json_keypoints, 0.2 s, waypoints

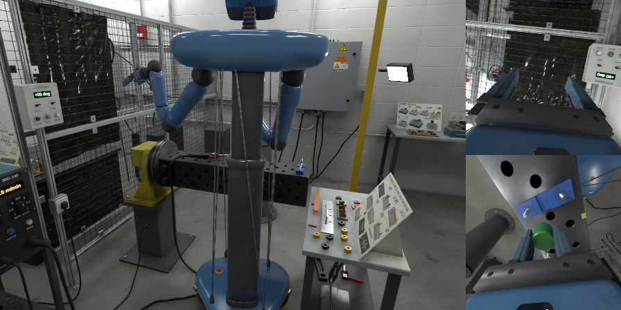R 444 -29 266, 7 3 -100, -87 49 -4, 40. L 346 677 669, 46 78 -42, -86 50 0, 94. Base. Camera -1322 13 791, 95 4 -31, 4 -100 1
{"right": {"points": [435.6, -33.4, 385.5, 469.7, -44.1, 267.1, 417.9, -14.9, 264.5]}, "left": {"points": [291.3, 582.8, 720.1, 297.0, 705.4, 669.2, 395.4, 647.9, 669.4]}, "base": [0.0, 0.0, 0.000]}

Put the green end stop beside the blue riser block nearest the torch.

{"right": {"points": [436.3, -15.9, 345.4, 459.0, -25.8, 225.4, 414.5, -3.9, 225.4]}, "left": {"points": [290.7, 582.5, 720.3, 296.5, 705.1, 669.5, 394.9, 647.6, 669.8]}, "base": [-0.1, 0.0, 0.000]}
